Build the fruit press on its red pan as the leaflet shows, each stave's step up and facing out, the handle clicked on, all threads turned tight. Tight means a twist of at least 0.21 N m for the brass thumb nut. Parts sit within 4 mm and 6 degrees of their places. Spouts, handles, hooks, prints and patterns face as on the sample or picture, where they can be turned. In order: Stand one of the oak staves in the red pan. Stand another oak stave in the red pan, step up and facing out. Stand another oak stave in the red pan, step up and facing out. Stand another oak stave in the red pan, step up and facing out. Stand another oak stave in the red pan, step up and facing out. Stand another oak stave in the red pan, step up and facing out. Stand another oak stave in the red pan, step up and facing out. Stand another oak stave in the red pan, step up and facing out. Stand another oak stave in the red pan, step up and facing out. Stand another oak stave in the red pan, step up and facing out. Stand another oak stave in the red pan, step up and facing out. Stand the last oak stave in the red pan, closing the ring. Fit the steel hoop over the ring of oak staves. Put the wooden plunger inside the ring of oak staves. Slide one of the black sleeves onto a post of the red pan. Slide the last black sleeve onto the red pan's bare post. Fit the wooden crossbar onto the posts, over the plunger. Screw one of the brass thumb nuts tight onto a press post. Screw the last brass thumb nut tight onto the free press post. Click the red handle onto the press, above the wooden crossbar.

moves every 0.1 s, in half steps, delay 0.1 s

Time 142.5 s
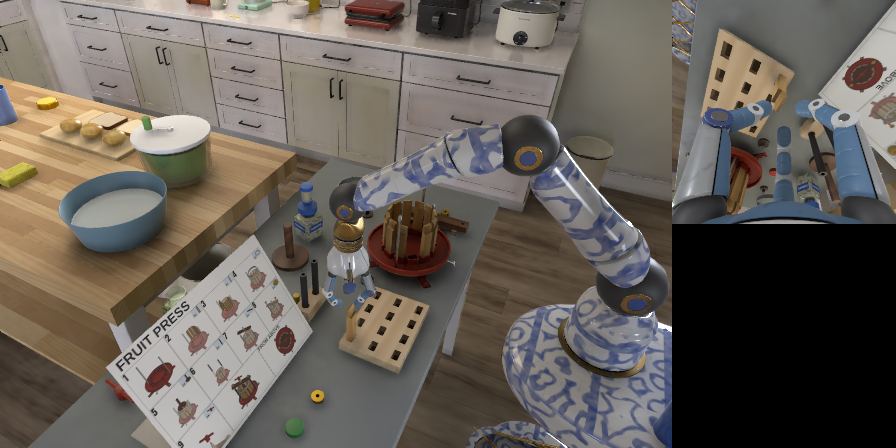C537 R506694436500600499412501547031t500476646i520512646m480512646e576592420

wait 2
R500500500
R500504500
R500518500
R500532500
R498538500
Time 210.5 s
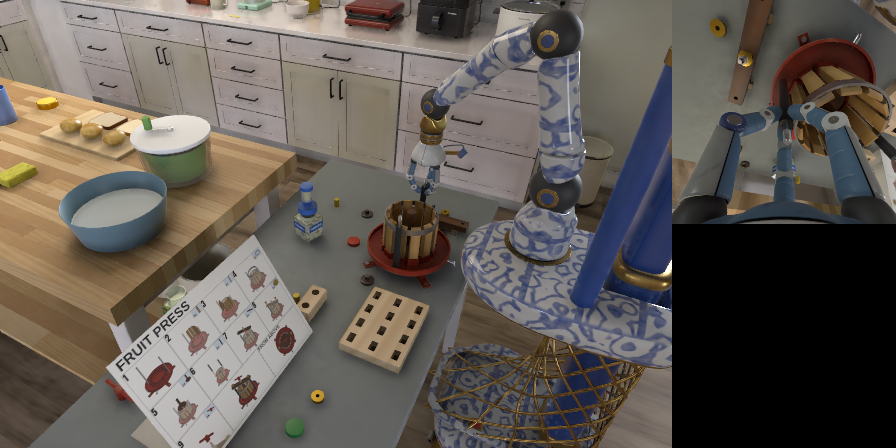C537 R563688534500600497445498417010t500489646i512507646m488508646e610571496

R498508502
R498506502
hold
R500500500
hold
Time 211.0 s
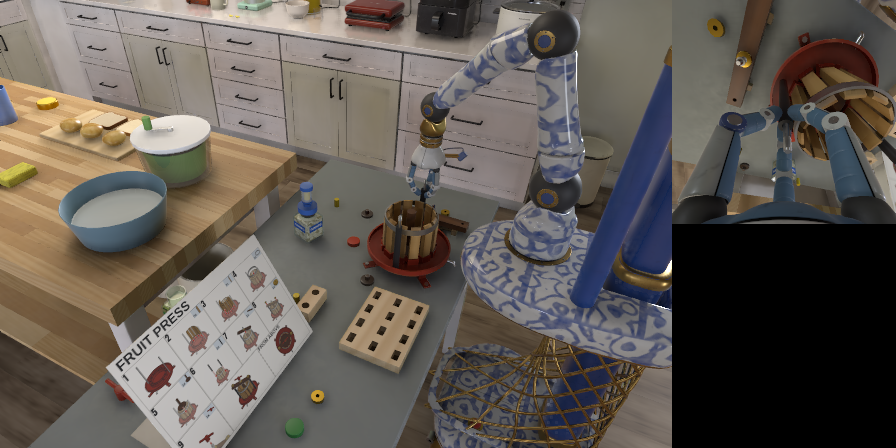C537 R563690534499600497445498417010t500489646i512507646m487508646e609572496

R498500502
hold
hold
hold
R500500500
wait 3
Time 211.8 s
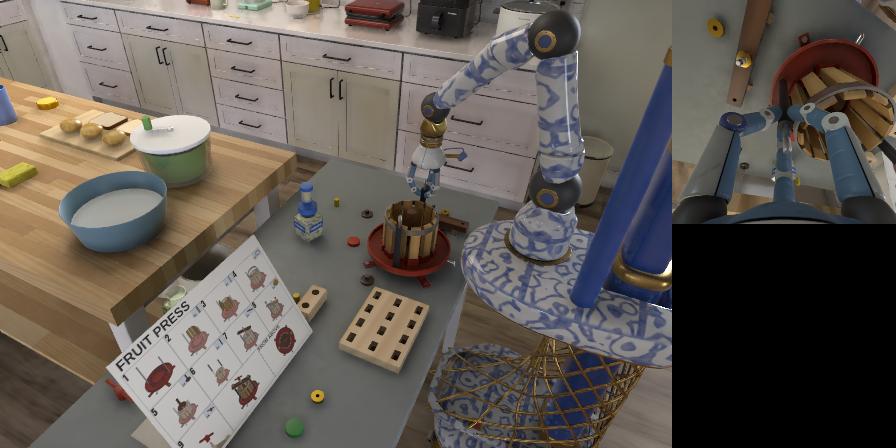C537 R563690534499600498445498417010t500489646i511507646m487507646e609571496

hold
Rt500506497i491497495m509495495
R498500502t500501500i499500500m501499500
Rt500499500i501500500m499500500
Rt500498500i501501500m499500500
Rt500498500i501501500m498501500
R498498502t500497500i502501500m498501500
Rt500493500i505503500m495503500
Rt500493500i506503500m497502500
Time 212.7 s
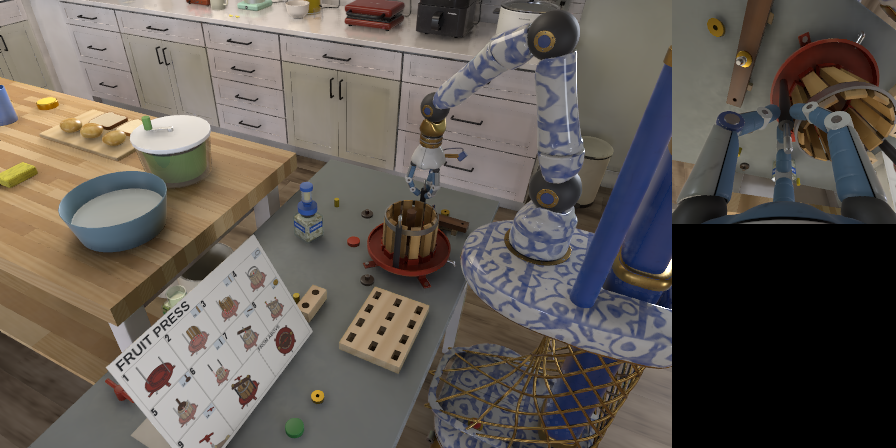C537 R563690534499600498445498417017t500486646i514509646m484509646e609572496

Ri504502500
Ri501501500
hold
hold
R500480500i500499500
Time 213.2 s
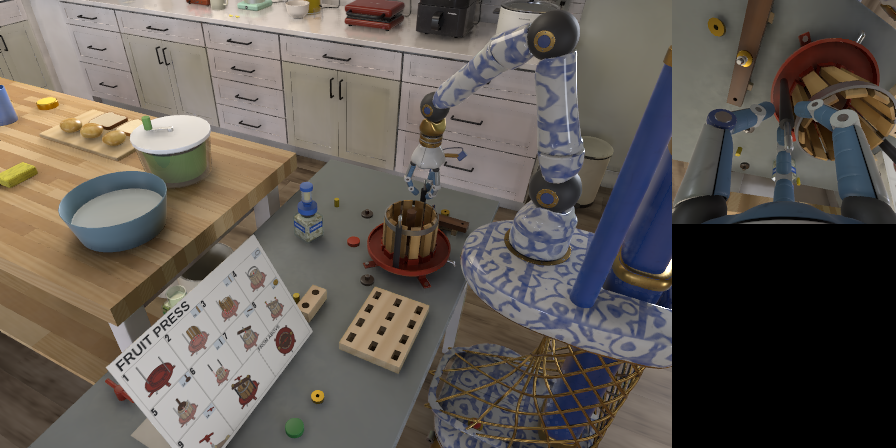C537 R563689535499600498445498417027t500479646i519511646m481510646e609572496

R500456500
R502434498
R504426500t500496500i503502500m497502500
R506438508500498500500t500491500i508505500m492505500
R513464517t500486500i512507500m488507500
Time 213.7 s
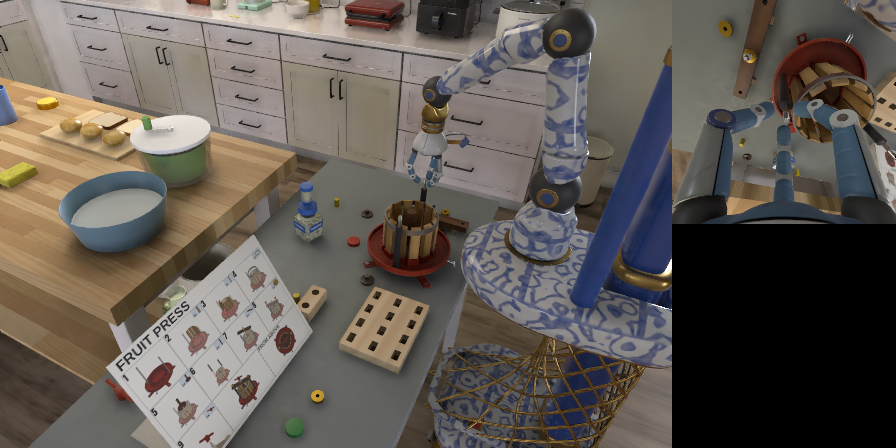C537 R563677535499600498445498417028t500478646i519511646m481511646e616570491

R522500533502496498500t500485500i513508500m487508500
R531530546502492498500
R540556556502490500500
R544574557504490500500
R533592542
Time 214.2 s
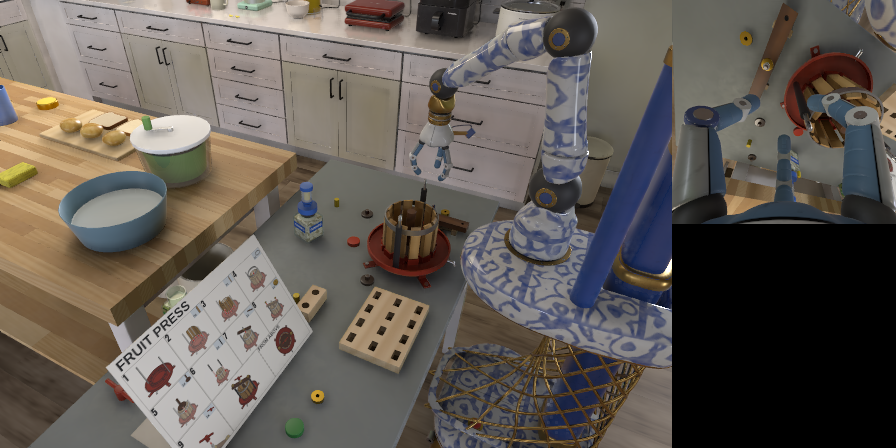C537 R570679544500600499449499414062t500461646i534520646m467519646e615570494

R515604521502498500500
R504600508
R500588502
R498564500
R498542500
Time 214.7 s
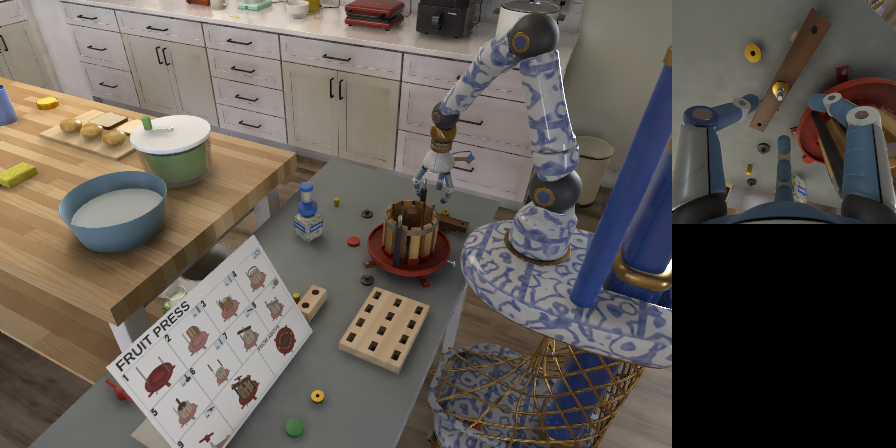C537 R574704550500600500452500412063t500460646i534520646m466520646e603576509

R502520498
hold
R500500500
hold
hold
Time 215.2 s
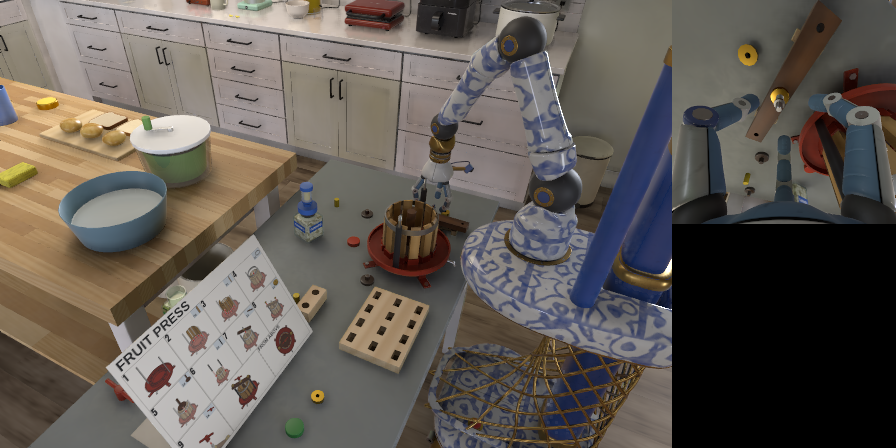C537 R574709550500600500452500412063t500460646i534520646m466520646e600579512

hold
R500514500
R500530500
R500540500
R500540500
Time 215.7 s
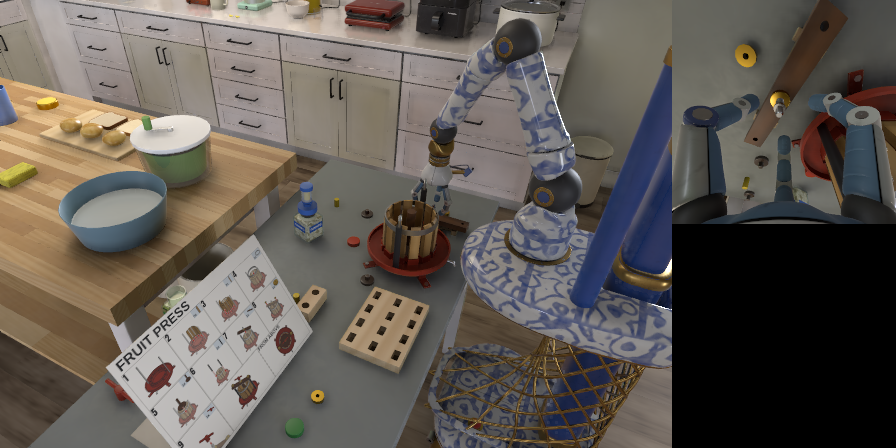C537 R574713550500600500452500412063t500460646i534520646m466520646e599580514

R500538500
R500538500
R500532502
R500524502
R500514500
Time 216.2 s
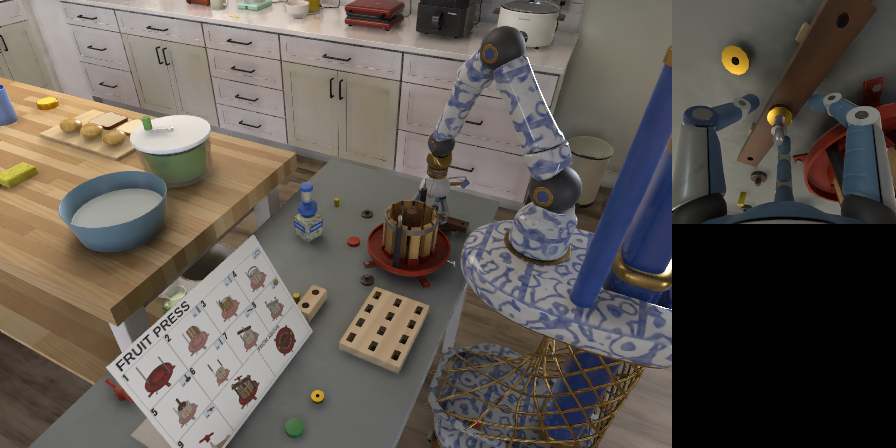C537 R574723550500600500452500412063t500460646i534520646m466520646e594586521

hold
hold
Rt500502500i498499500m502499500
Rt500508500i493496500m507496500
Rt500512500i490494500m510494500
Rt500511500i490494500m510494500
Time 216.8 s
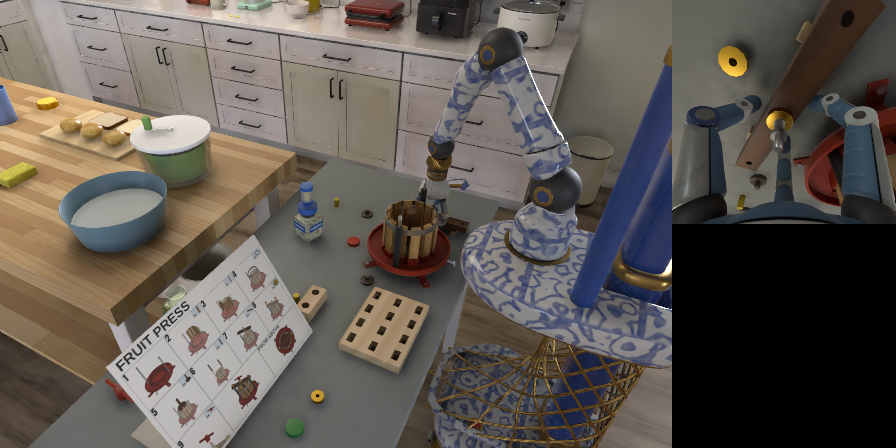C537 R574724550500600500452500412055t500465646i531518646m469518646e593587522

Rt500504499i495497499m505497499
Rt500509496i489493495m511493495
Rt500516493i483488491m518488491
Rt500517493i484488491m517488491
Rt500520493i487487494m512487494
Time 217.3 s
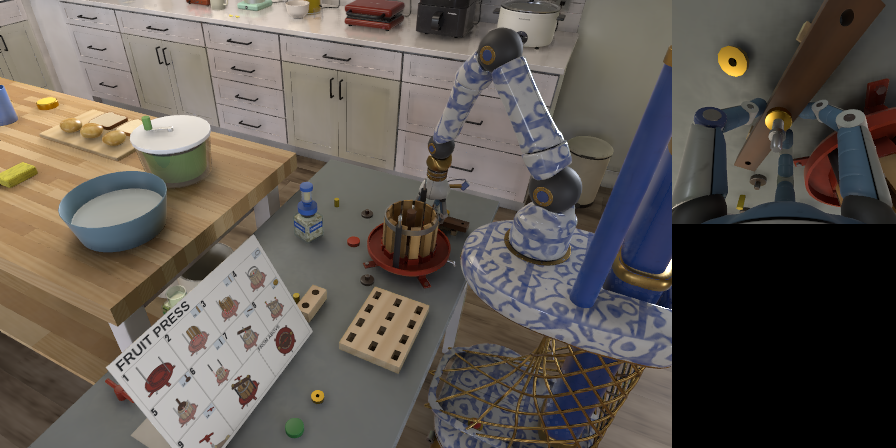C537 R574724550500600500452500412035t500470646i518514643m482514643e593587522

Rt500521492i493488496m506487496
Rt500519493i495487497m504487497
Ri495486496m504486496
hold
R500496500t500519493i489489493m511489493
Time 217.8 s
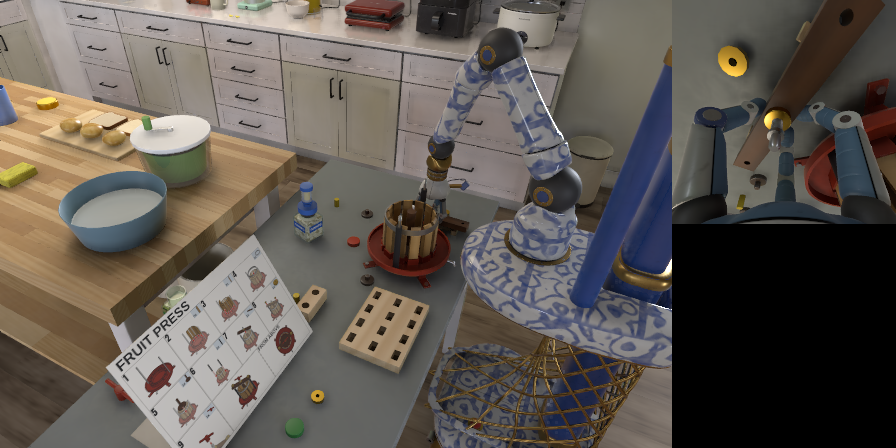C537 R574724550500600500452500412032t500469646i516513643m484513643e593587522

R500482500
R502464500
R502440500i493490495m508489494
R500418500i493490495m507489495
R500396500
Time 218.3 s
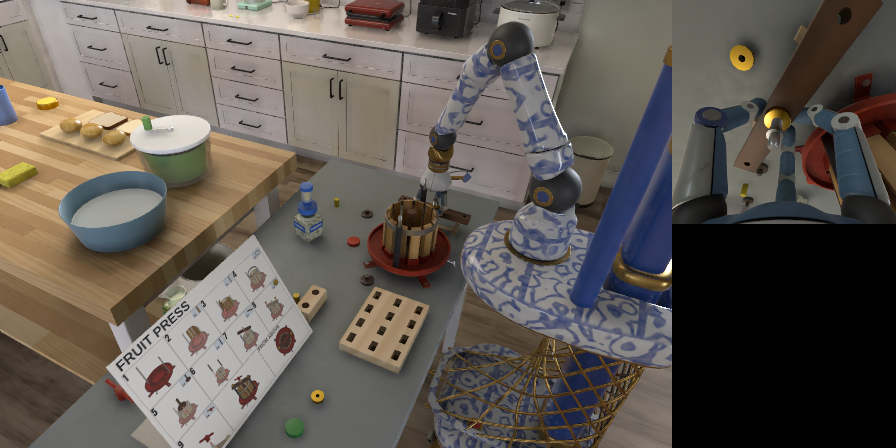C537 R574715550500600500452500412029t500469646i513514642m488514642e597582518

R502384500
R502378498
R500376498
R493378490500508498500
R483386479500522498500
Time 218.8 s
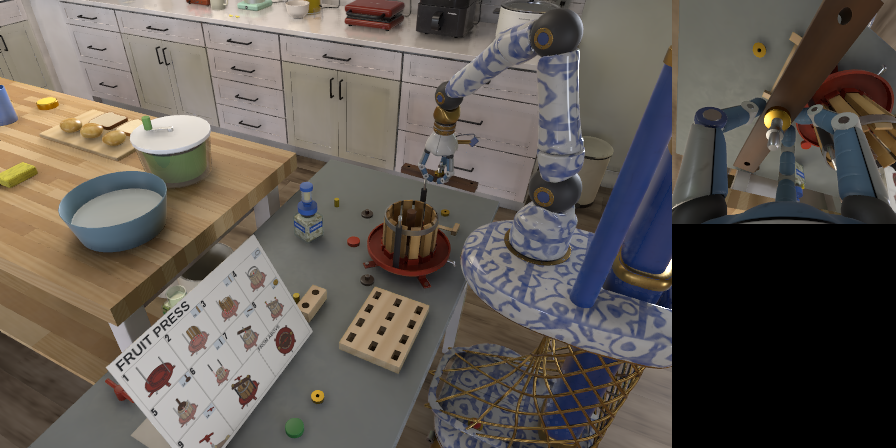C537 R574684550500600501451500413029t500469646i513514642m488514642e612572499

R463412454498548500500
R446440431498574500500
R435466418498590500500
R431480414498594500500
R428486412498596500500
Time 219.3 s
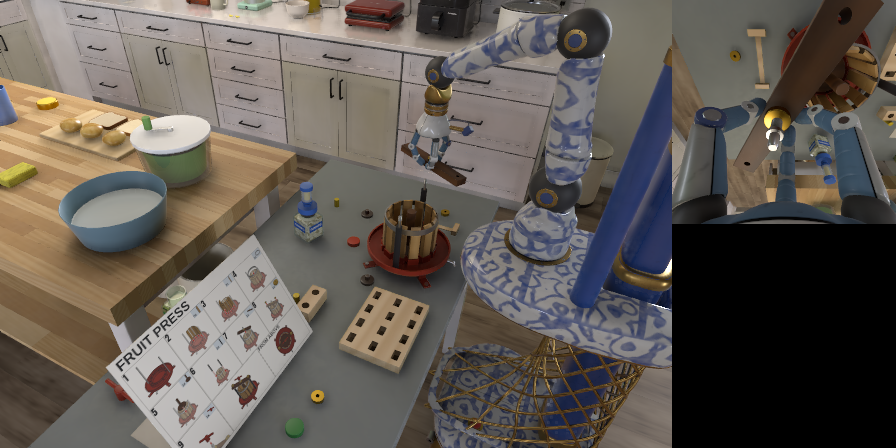C537 R562667534500600501411500454029t500469646i512514642m488514642e620569488

R428488412498596500500
R433488416498592500500
R439490424498584500500
R452494439498566500500
R465502456498548502500
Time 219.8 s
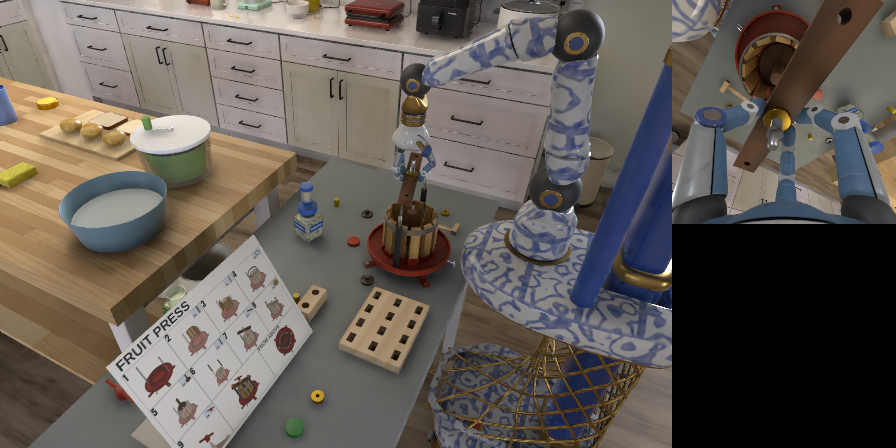C537 R545664513501600500405501532029t500469646i512514642m488514642e616569487

R481514477500526502500
R491522491
R498516498498502500500
R500506500
hold
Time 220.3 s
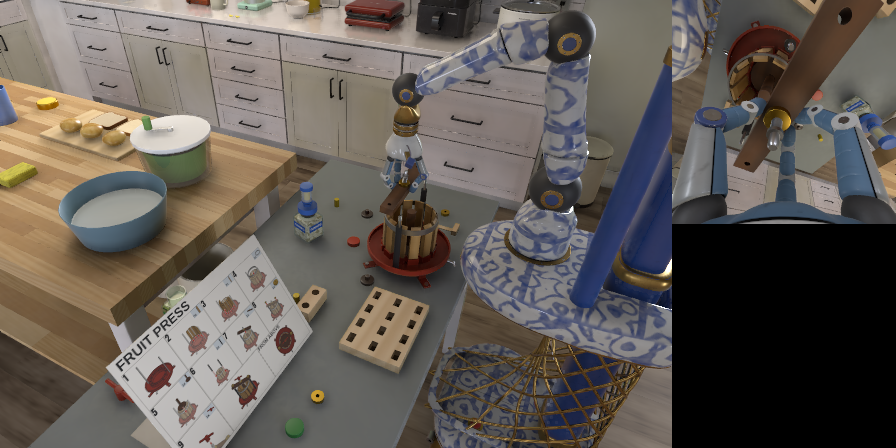C537 R542667509501600500412501548029t500469646i512514642m488514642e612570487

hold
hold
R515510511500498498500
R527520520498498496500
R534526526496500494500
R532524524
